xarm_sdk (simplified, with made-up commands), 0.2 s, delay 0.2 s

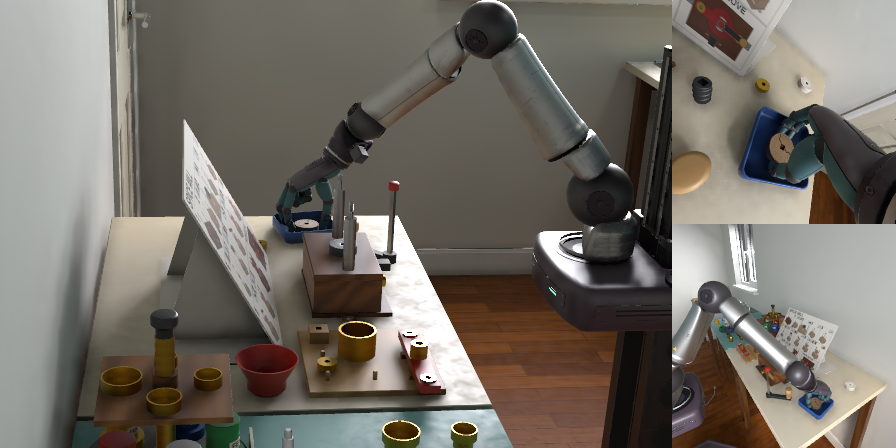R 547 -270 20, 0 0 -100, 100 0 0, 45, tips 15 15 124, 23 74 126, 6 75 126, -11 43 56, -22 42 51. Base. Camera 776 1777 801, -13 -93 -35, -99 12 4
arm.set_servo_cartesian([546.5, -269.9, 20.0, 180.0, -0.1, 90.1])
arm.set_gripper_position(400)
arm.move_thumb(15.4, 14.5, 124.5)
arm.move_index(23.4, 74.5, 125.6)
arm.move_middle(5.9, 74.9, 125.6)
arm.move_ring(-10.6, 43.4, 56.2)
arm.move_little(-22.2, 41.8, 51.4)
base.move(0.0, 0.0, 0.0)

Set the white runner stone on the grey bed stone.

arm.set_servo_cartesian([554.3, -271.1, 45.5, 180.1, -0.2, 88.5])
arm.set_gripper_position(532)
arm.move_thumb(15.3, 9.1, 124.4)
arm.move_index(23.4, 84.5, 125.6)
arm.move_middle(5.9, 84.9, 125.6)
arm.move_ring(-10.5, 40.9, 62.8)
arm.move_little(-21.1, 39.3, 57.0)
base.move(-0.1, 0.1, 0.0)
